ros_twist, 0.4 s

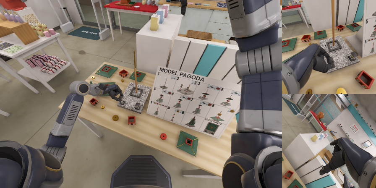R 626 -138 513, 42 -15 -89, 91 11 41, 72, tips 15 -12 123, 16 105 124, 6 44 75, -10 40 66, -22 39 60. L 481 134 74, -16 -48 -86, -95 32 0, 4, tips 15 -33 124, 16 -59 125, 7 -45 63, -10 -43 56, -22 -42 51. Base. Camera 109 2 595, 61 1 -79, 1 -100 0

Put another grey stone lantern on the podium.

right_twist: {linear: {x: 0.000, y: 0.000, z: 0.000}, angular: {x: 0.00, y: 0.00, z: 0.00}}
right_gripper: {position: 0.072}
right_thumb: {thumb_x: 0.000, thumb_y: 0.000, thumb_z: 0.000}
right_index: {index_x: 0.000, index_y: 0.000, index_z: 0.000}
right_middle: {middle_x: 0.000, middle_y: 0.000, middle_z: 0.000}
right_ring: {ring_x: 0.000, ring_y: 0.000, ring_z: 0.000}
right_little: {little_x: 0.000, little_y: 0.000, little_z: 0.000}
left_twist: {linear: {x: 0.000, y: -0.004, z: -0.027}, angular: {x: -0.03, y: -0.01, z: 0.05}}
left_gripper: {position: 0.000}
left_thumb: {thumb_x: 0.000, thumb_y: 0.000, thumb_z: 0.000}
left_index: {index_x: 0.000, index_y: 0.000, index_z: 0.000}
left_middle: {middle_x: 0.000, middle_y: 0.000, middle_z: 0.000}
left_ring: {ring_x: 0.000, ring_y: 0.000, ring_z: 0.000}
left_little: {little_x: 0.000, little_y: 0.000, little_z: 0.000}
cmd_vel: {linear: {x: 0.000, y: 0.000}, angular: {z: 0.000}}
